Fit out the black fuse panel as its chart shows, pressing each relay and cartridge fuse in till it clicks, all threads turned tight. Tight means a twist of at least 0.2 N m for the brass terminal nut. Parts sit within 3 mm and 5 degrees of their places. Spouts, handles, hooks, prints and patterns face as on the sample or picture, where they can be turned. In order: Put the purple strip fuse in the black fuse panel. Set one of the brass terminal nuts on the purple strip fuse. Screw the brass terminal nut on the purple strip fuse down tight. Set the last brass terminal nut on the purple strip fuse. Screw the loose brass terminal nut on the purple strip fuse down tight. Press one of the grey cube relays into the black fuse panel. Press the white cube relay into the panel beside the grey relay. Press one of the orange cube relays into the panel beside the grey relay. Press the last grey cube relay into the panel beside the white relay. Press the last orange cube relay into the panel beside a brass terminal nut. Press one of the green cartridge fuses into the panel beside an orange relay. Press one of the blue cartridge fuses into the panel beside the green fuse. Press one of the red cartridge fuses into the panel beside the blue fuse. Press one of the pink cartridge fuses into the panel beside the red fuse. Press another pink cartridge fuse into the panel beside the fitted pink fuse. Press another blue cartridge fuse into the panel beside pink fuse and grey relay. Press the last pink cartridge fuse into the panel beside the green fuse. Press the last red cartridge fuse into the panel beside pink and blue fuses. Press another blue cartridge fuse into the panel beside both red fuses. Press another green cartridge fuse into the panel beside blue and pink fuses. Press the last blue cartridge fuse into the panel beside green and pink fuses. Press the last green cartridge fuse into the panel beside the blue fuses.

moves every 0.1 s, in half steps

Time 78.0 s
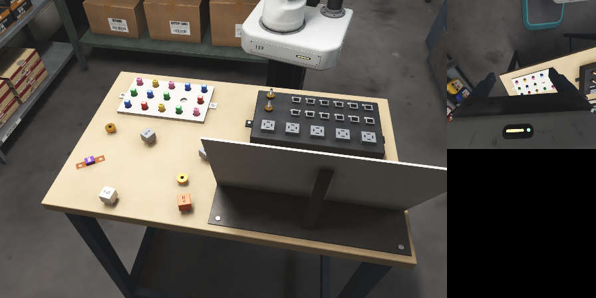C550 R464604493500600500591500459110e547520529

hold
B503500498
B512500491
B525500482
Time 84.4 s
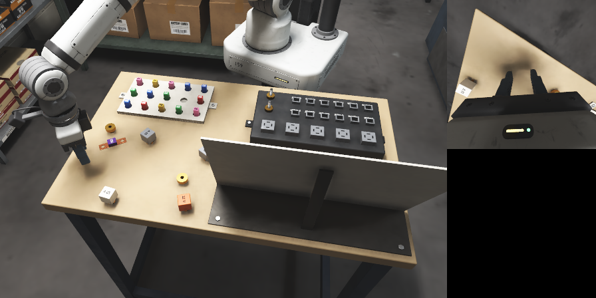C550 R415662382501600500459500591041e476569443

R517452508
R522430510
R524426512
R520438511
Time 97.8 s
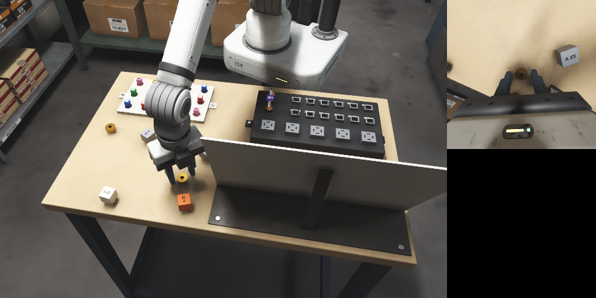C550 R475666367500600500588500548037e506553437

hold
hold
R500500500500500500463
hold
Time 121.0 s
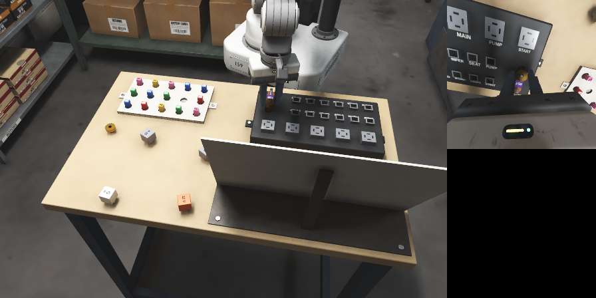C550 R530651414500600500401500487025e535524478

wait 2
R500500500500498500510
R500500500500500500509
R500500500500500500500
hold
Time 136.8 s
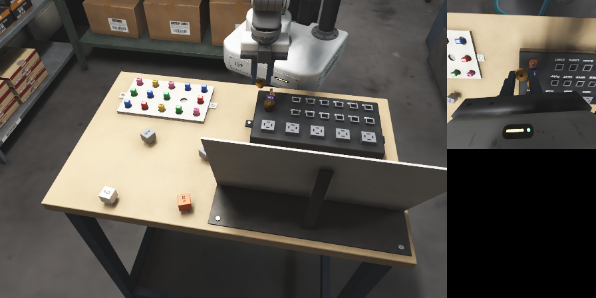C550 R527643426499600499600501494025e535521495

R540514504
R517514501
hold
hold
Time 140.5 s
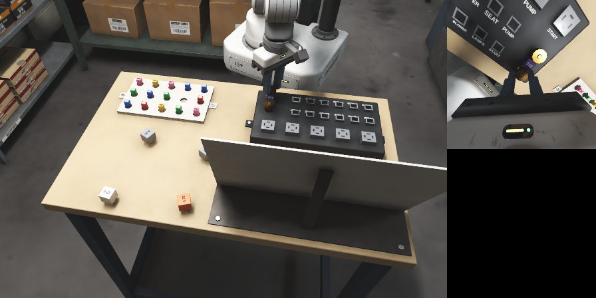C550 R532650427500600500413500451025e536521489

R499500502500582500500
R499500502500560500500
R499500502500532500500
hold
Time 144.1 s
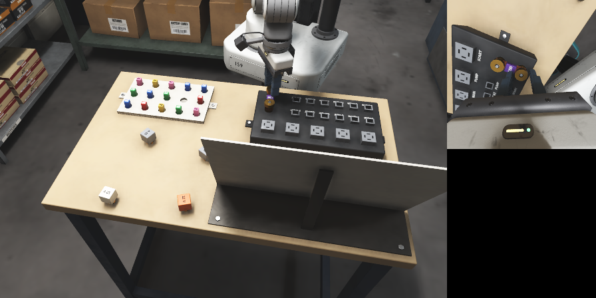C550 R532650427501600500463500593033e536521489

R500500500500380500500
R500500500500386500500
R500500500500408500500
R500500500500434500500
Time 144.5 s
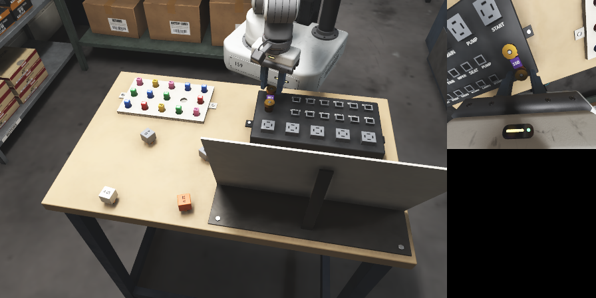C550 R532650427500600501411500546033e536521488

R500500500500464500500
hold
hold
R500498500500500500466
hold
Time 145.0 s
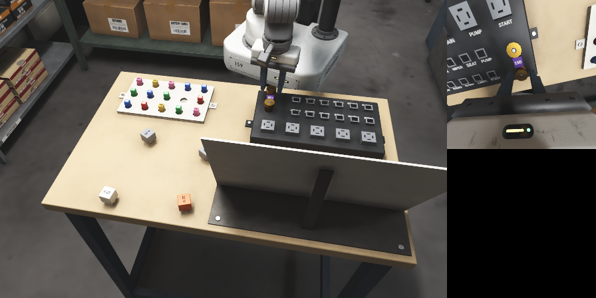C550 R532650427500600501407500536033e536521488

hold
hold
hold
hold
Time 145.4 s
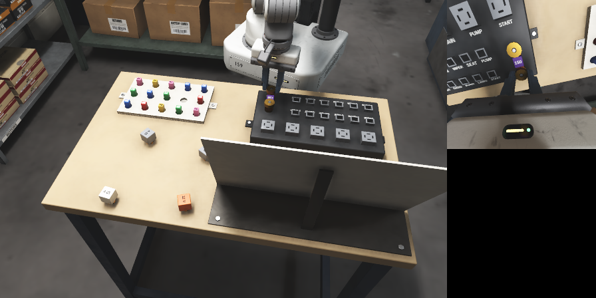C550 R532650427500600501407500536024e536521488

R499500502500506500500
R499500502500530500500
R500500500500560500500
R500500500500588500500
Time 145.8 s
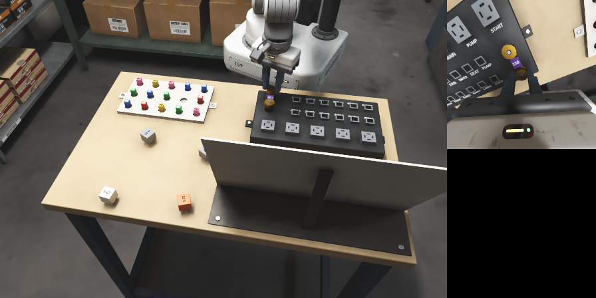C550 R532650427501600501420500559024e536521488

R500500500500608500500
R500500500499616502500
R500500500499618502500
R499500502500618500500
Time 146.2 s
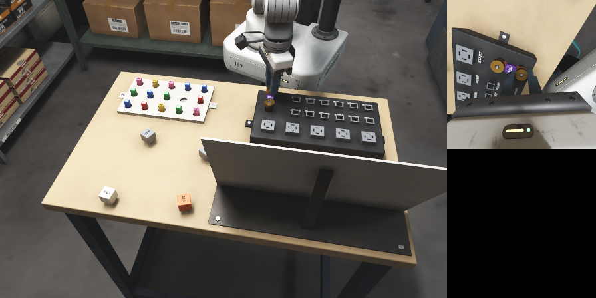C550 R532650427500600500486500599024e536521489

R499500502500618500500
R499500502500618500500
R499500502500618500500
R499500502500620500500
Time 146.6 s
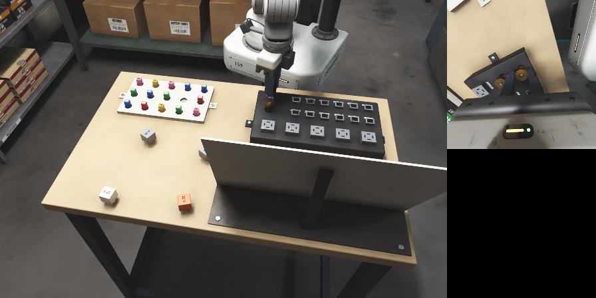C550 R532650427501600500562500578024e536521489

R499500502500620500500
R499500502500618500500
R499500502500618500500
R499500502500618500500
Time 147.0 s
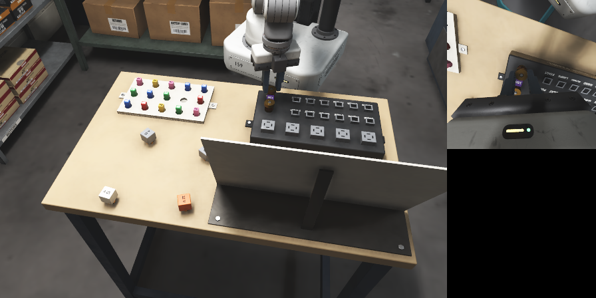C550 R532650427500600499600500508024e536521489

R499500502500618500500
R499500502500618500500
R499500502500618500500
R499500502500620500500
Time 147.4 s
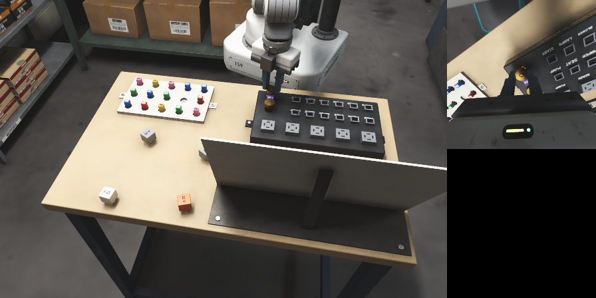C550 R532650427500600499574500433024e536521489

R499500502500620500500
R499500502500618500500
R499500502502618501500
R499500502502618501500
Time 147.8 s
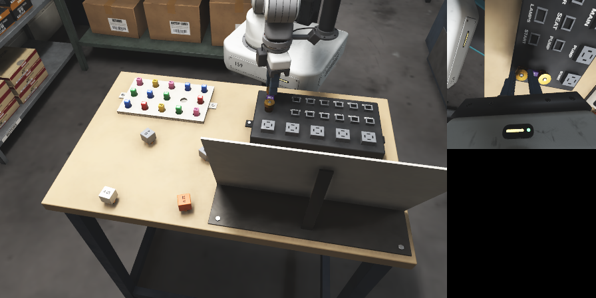C550 R532650427500600500501500400024e536521489

R499500502500618500500
R499500502500618500500
R499500502500618500500
R499500502502620501500
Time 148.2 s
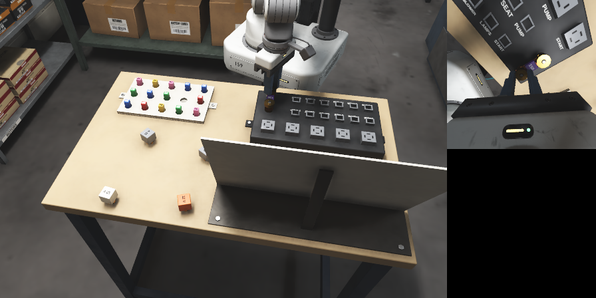C550 R532650427500600500428500430024e536521489

R499500502502616501500
R499500502500594500500
R500500500500566500500
R499500502500536500500
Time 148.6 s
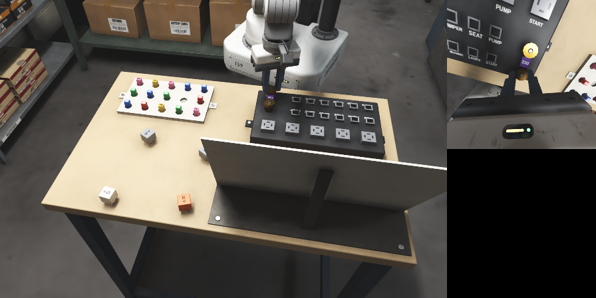C550 R532650427500600500402500482024e536521488

hold
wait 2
R499500502500500500510
hold
hold
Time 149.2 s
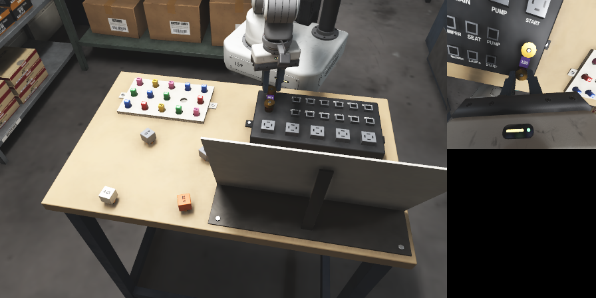C550 R532650427500600500401500485026e536521488

R500500500
hold
hold
R500500500500484500500
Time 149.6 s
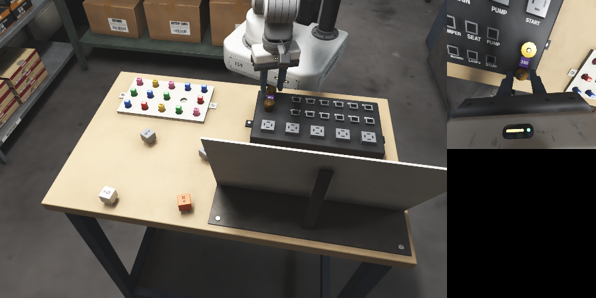C550 R532651427500600500401500485034e536521488

R500500500500454500500
R500500500502424501500
R500500500500400500500
R500500500500388500500
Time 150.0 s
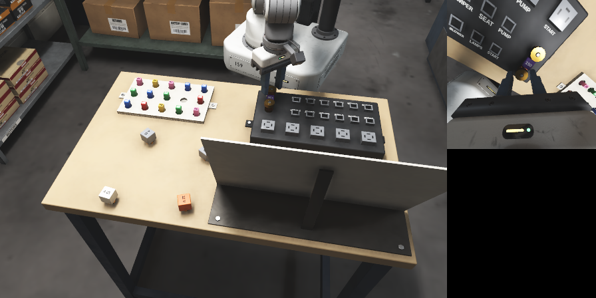C550 R532651427500600501418500443034e536521488

R499500502500382500500
R500498500500382500500
R500498500500382500500
R500500500500382500500
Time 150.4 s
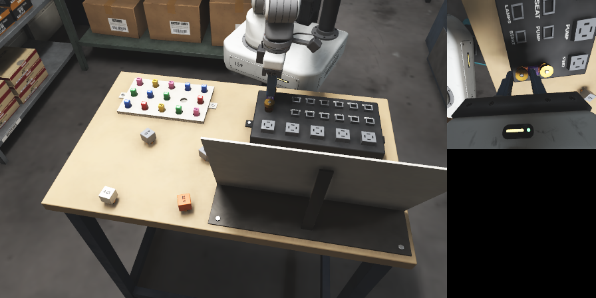C550 R532650427499600500485500401034e536521489

R500500500500382500500
R500500500500382500500
R498500499500382500500
R500500500500382500500
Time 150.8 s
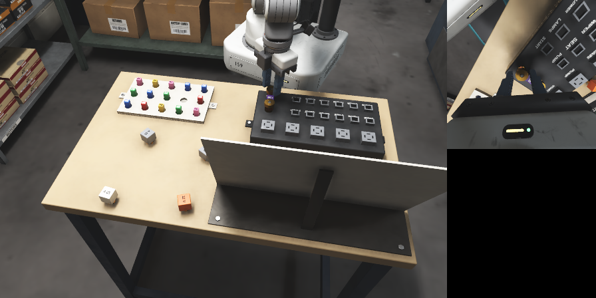C550 R532651427500600499562500421034e536521489

R501500498500382500500
R500500500500380500500
R500500500502380501500
R500500500502382501500
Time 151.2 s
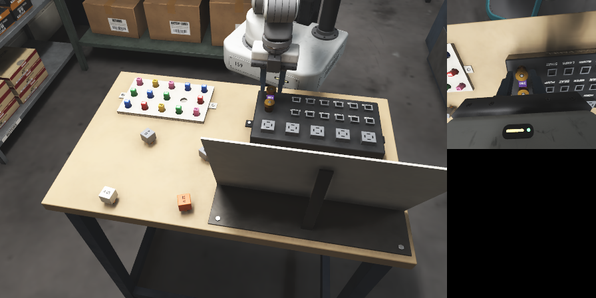C550 R532651427500600499600500492034e536521489

R500498500500382500500
R500498500500382500500
R500500500500382500500
R500500500500382500500
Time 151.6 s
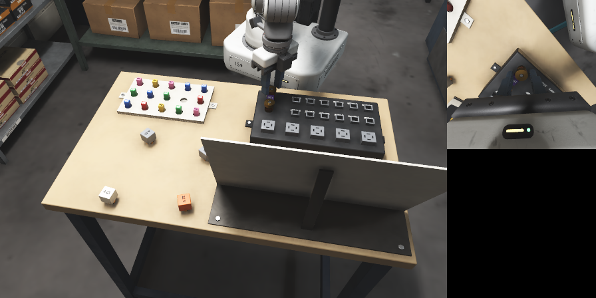C550 R532650427500600499574500567034e536521489

R500500500500382500500
R500500500500382500500
R500500500500380500500
R500500500500380500500
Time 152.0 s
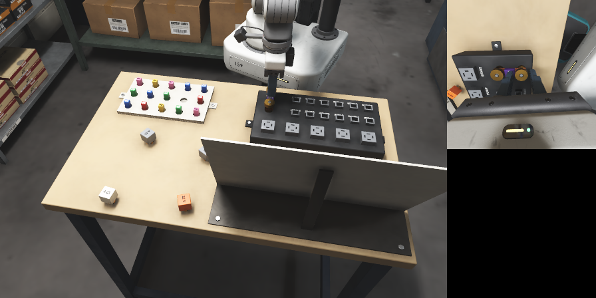C550 R532651427501600500502500600034e536521488

R499500502500382500500
R502500501500382500500
R500500500500382500500
R500498500500394500500
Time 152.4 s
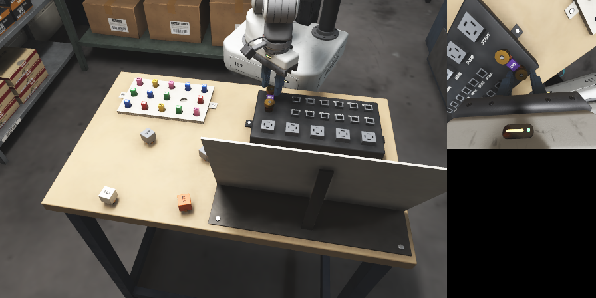C550 R532651427501600500429500570034e536521488

R499498502500420500500
R500500500500450500500
R500500500500476500500
hold
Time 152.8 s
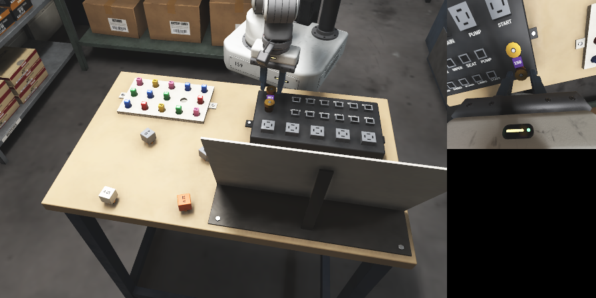C550 R532651427500600501407500536034e536521488

hold
R500500500500502500466
hold
hold
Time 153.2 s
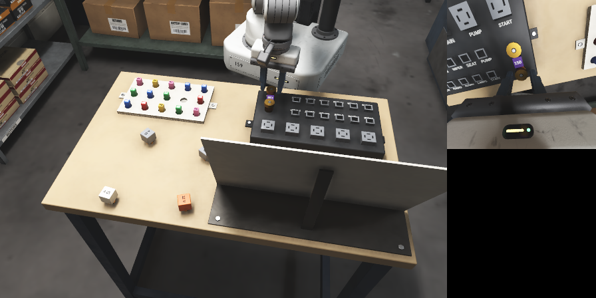C550 R532651427500600501407500536034e536521488

hold
hold
hold
R499500502500516500500
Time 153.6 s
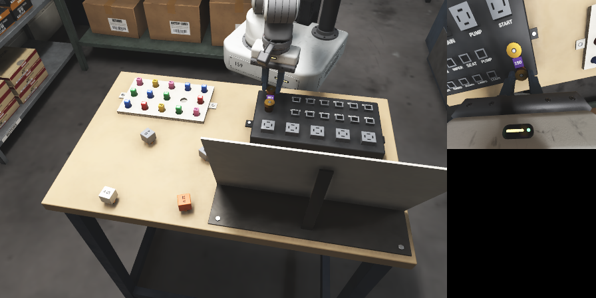C550 R532651427500600501407500536025e536521488

R499500502500544500500
R499500502500574500500
R499500502500600500500
R499500502500614500500
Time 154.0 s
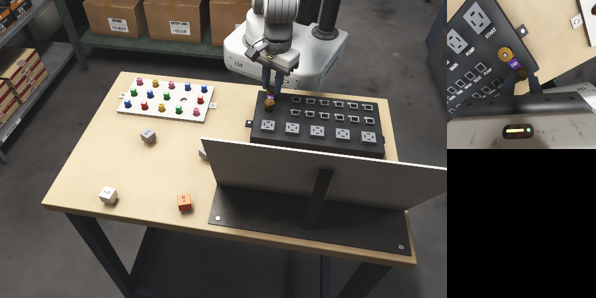C550 R532651427501600500432500573025e536521488

R500500500500618500500
R500500500500618500500
R500500500500620500500
R500500500500620500500
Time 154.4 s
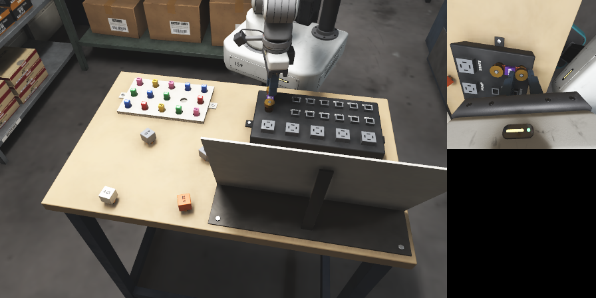C550 R532651427501600500506500600025e536521488

R500500500500618500500
R500500500500618500500
R500500500500618500500
R500500500500618500500
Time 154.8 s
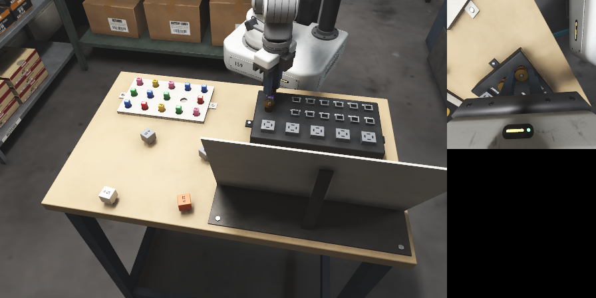C550 R532651427501600500577500564025e536521489

R500500500500618500500
R500500500500620500500
R500500500500620500500
R499500502500618500500
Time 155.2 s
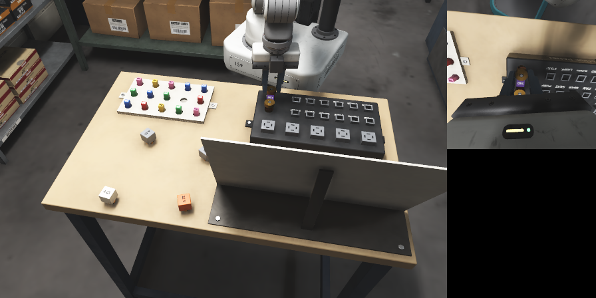C550 R532651427500600499599500487025e536521489

R499500502500618500500
R499500502500618500500
R499500502500618500500
R499500502500618500500
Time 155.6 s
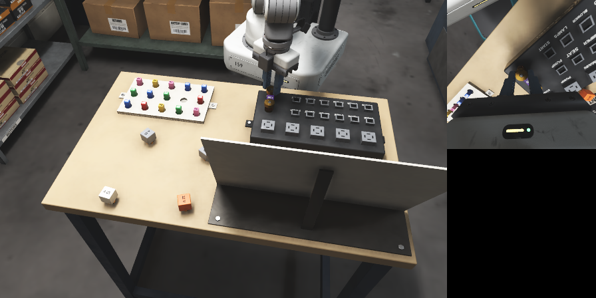C550 R532651427500600500559500419025e536521489

R499500502500620500500
R499500502500620500500
R499500502500618500500
R499500502500618500500
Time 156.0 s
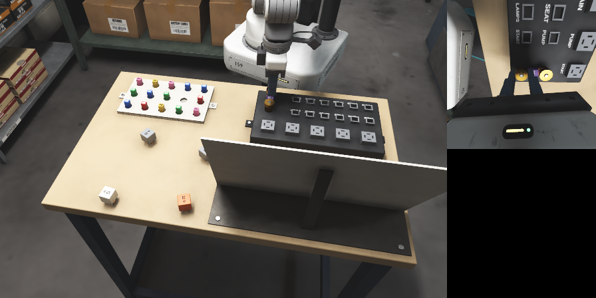C550 R532651427500600500491500400025e536521488

R499500502500618500500
R499500502500618500500
R499500502500618500500
R499500502500606500500
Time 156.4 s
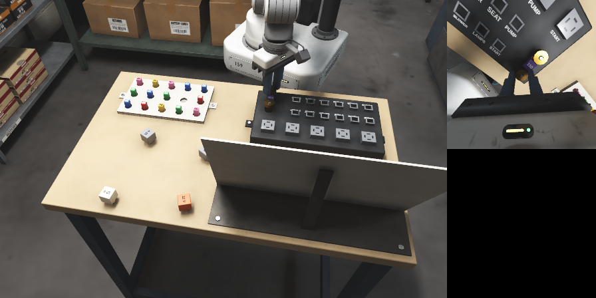C550 R532651427500600500416500446025e536521488

R499500502500582500500
R499500502500552500500
R499500502502524501500
hold
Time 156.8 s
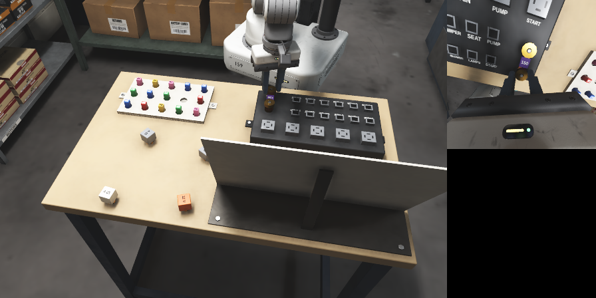C550 R532651427500600500401500484025e536521488

hold
hold
R499500502500500500510
R499500502500500500509
hold
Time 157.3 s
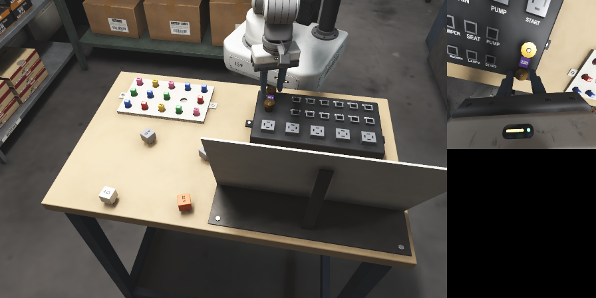C550 R532651427500600501401500485034e536521488

hold
R500500500500484500500
R500500500500456500500
R500500500500426500500
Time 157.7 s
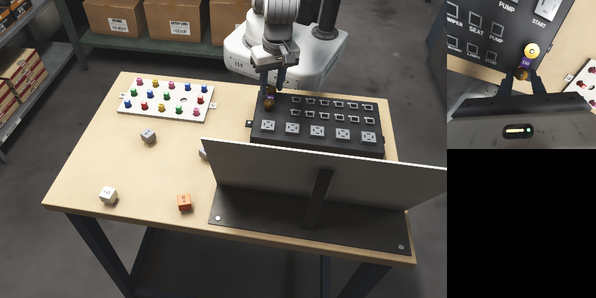C550 R532651427500600501406500466034e536521488

R500500500500402500500
R500498500500390500500
R500498500500386500500
R500500500500384500500
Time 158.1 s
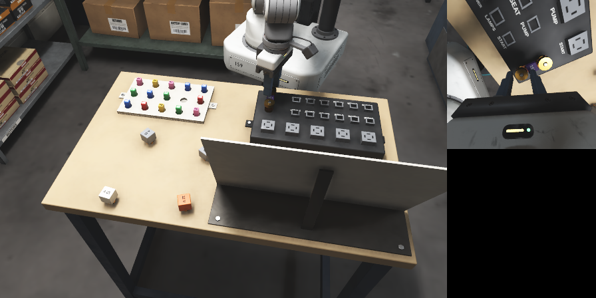C550 R532651427499600500454500411034e536521488

R500500500500384500500
R500500500500384500500
R500500500500384500500
R500500500500384500500
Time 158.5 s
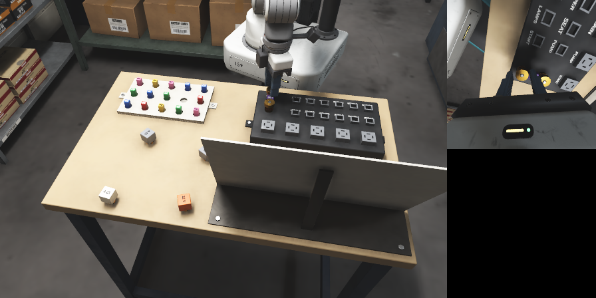C550 R532651427499600500532500405034e536521488

R501500498500384500500
R500498500500384500500
R500500500500384500500
R500500500500384500500
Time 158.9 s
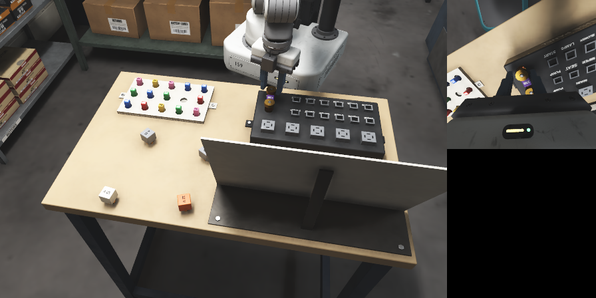C550 R532651427500600499590500457034e536521489

R500500500502384501500
R500498500502384501500
R500500500500384500500
R500500500500386500500
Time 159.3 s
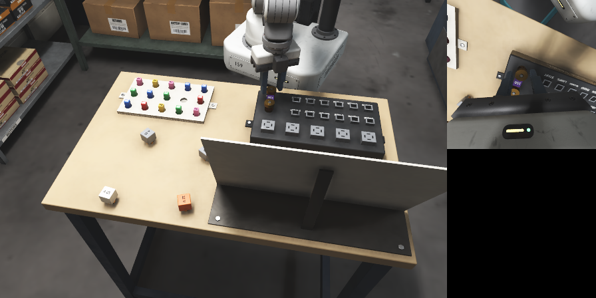C550 R532651427500600499594500535034e536521489

R500500500500386500500
R500500500500384500500
R500500500500384500500
R500500500500384500500
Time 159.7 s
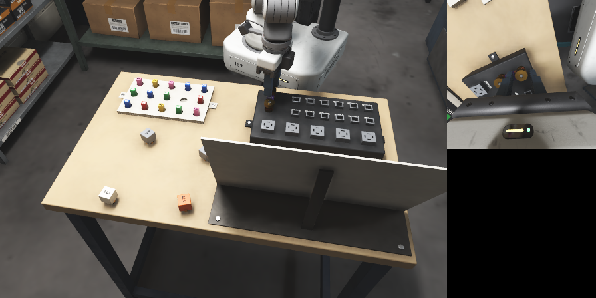C550 R532651427501600500541500591034e536521488

R500498500500384500500
R500500500500384500500
R500500500500384500500
R500500500500396500500
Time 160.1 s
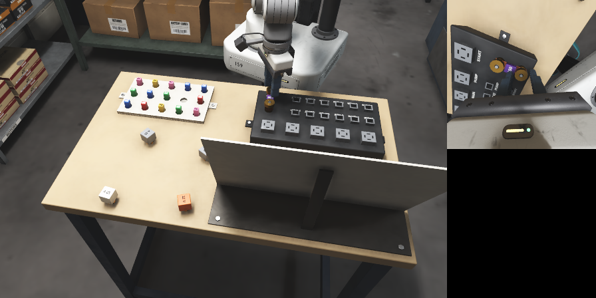C550 R532651427501600500463500593034e536521488

R500498500500420500500
R500500500500450500500
hold
R500500500500494500500
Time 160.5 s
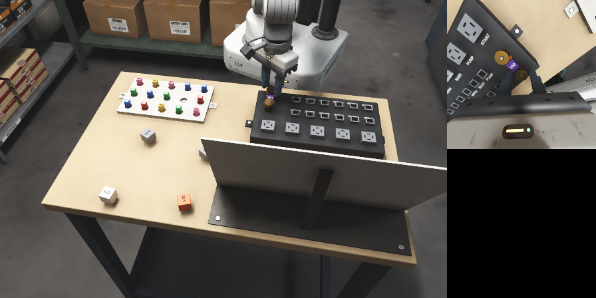C550 R532651427501600500437500578034e536521488

hold
R499500502500500500466
R500500500
hold
